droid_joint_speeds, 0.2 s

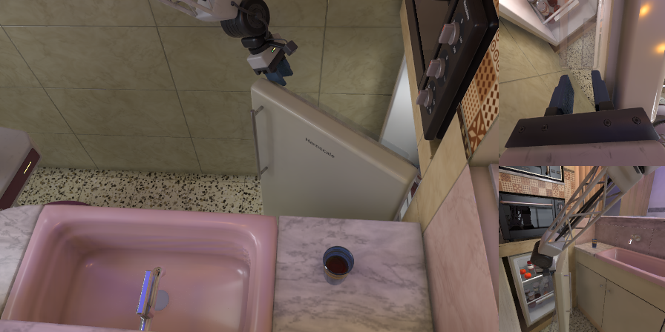R joints -30 17 37 79 -45 32 80, 890 421 132, 51 -13 -85, -25 -97 0, 30. Camera 1078 -391 1011, -19 50 -84, 96 25 -7

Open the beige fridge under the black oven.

[0.07, -0.27, 0.19, 0.19, -0.20, 0.14, 0.48, 0.68]
